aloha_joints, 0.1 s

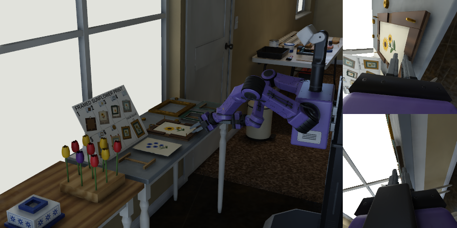R joints 98 29 55 121 -37 114 -6, 554 -100 21, 98 -10 -15, -15 2 -99, 14. L joints 129 23 34 107 28 44 13, 643 131 33, 81 -8 -57, -57 6 -82, 14. Torso joints 570. Base. Camera -39 2163 881, 35 -87 -34, -93 -37 0
[2.259, 0.396, 0.588, 1.873, 0.490, 0.761, 0.221, 0.15, 1.714, 0.510, 0.954, 2.120, -0.640, 1.988, -0.108, 0.15, 0.570, 0.000, 0.000, 0.000]

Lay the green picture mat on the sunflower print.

[2.263, 0.395, 0.588, 1.875, 0.494, 0.761, 0.219, 0.15, 1.712, 0.512, 0.956, 2.113, -0.636, 1.978, -0.105, 0.15, 0.570, 0.000, 0.000, 0.000]
